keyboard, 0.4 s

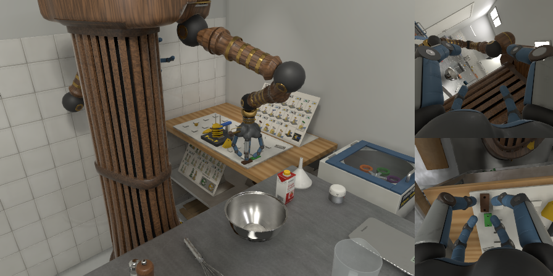R 189 790 1429, 0 100 0, 20 0 98, 53, tips 0 -36 179, 36 0 179, 0 36 179, -37 0 179. L -257 327 1668, 66 -30 -69, 4 -90 43, 138, tips 0 79 179, 78 0 179, 0 -79 179, -78 0 179. Base. Camera 1714, -1 44 90, 100 2 0

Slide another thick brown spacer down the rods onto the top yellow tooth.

R> f1 x1
